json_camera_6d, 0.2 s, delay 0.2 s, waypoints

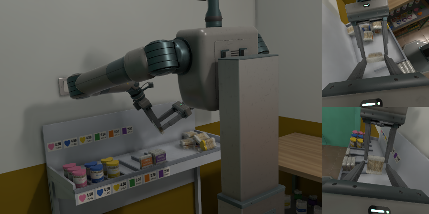R -2 93 1972, -80 57 -17, -39 -28 88, 81. L -27 82 1956, 47 76 45, 39 28 -88, 65. Base. Camera 630, -5 -98 -19
{"right": {"position": [-0.002, 0.093, 1.972], "rotation": [-0.451, -0.774, -0.444, -0.388, -0.278, 0.879], "gripper": 0.081}, "left": {"position": [-0.027, 0.082, 1.956], "rotation": [0.792, -0.590, 0.160, 0.385, 0.279, -0.879], "gripper": 0.065}, "base": [0.000, 0.000, 0.000]}

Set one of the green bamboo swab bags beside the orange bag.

{"right": {"position": [0.063, 0.068, 1.987], "rotation": [-0.477, -0.619, -0.624, -0.497, -0.396, 0.772], "gripper": 0.093}, "left": {"position": [-0.033, 0.086, 1.942], "rotation": [0.761, -0.590, 0.270, 0.470, 0.215, -0.856], "gripper": 0.064}, "base": [0.000, 0.000, 0.000]}
